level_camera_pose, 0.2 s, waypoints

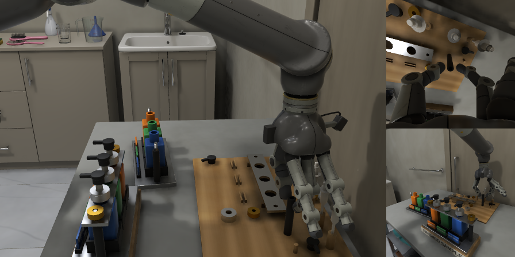R 189 439 641, 2 100 -6, 29 -6 -95, 25, tips 0 -25 176, 30 125 157, 0 24 178, -30 124 157. Camera 537, 0 42 91, 100 0 0
R547610410502600494529494405025t500500500i500500500m500500500r500500500

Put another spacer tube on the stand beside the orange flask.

R547610410502600494529494405017t500504500m500497500r500499501
